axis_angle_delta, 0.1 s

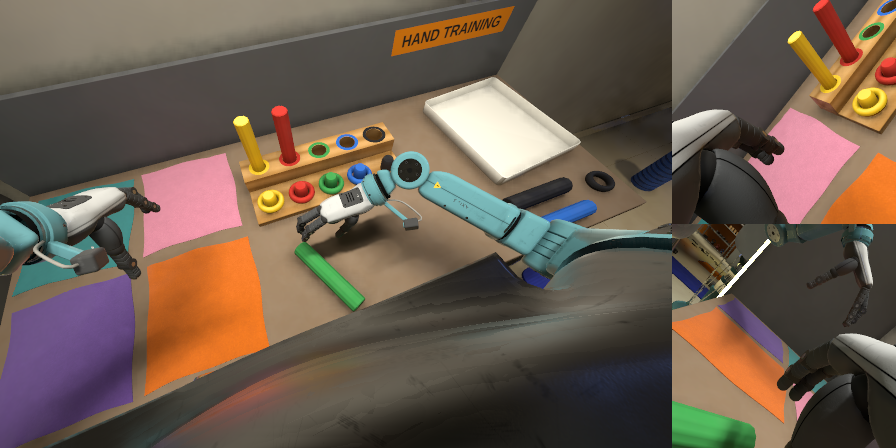R 356 -95 905, 6 41 -91, 10 90 42, 68, tips 15 5 124, 22 88 126, 4 88 125. L 398 197 1032, 0 0 -100, -97 26 0, 96, tips 15 12 123, 21 -106 124, 4 -106 125. Base. Head -22 61. Camera 108 -25 1409, 45 -18 -87, -38 -93 0

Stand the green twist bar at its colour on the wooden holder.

right position: -1.6 0.4 -0.3; rotation: -0.63 -0.34 0.70 10.0; gripper: 6.8; thumb: 0.0 0.0 0.0; index: 0.0 0.1 0.0; middle: 0.0 0.0 0.0
left position: 0.0 0.0 0.0; index: 0.0 0.0 0.0
